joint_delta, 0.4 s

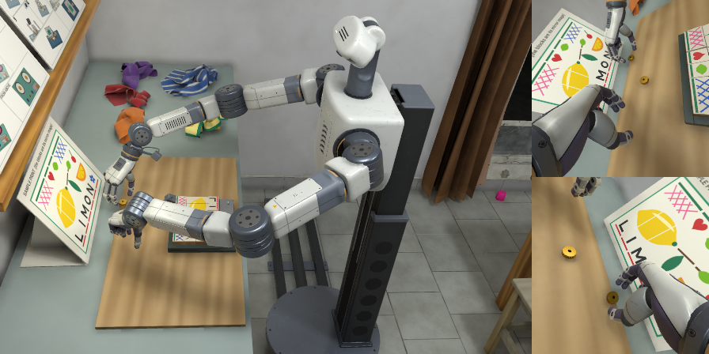R joints 70 14 -79 36 94 -45 -34, 744 -110 846, 0 0 -100, 71 71 0, 46, tips 15 17 124, 23 77 125, 6 78 125, -10 40 66, -21 39 60. L joints 75 31 -88 63 100 -46 -32, 684 137 893, 0 0 -100, -57 82 0, 47, tips 15 -16 124, 24 -78 125, 6 -77 126, -10 -40 66, -22 -39 59. Torso joints 728. Base. Camera 471 1316 2029, -11 -79 -61, -99 8 7

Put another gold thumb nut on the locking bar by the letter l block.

R488480510462504509476469t500514500i500484500m500483500r500500499l500500499 L500499500499501500499501t500500500i500499500m500500500r500500500l500500500 B500500500
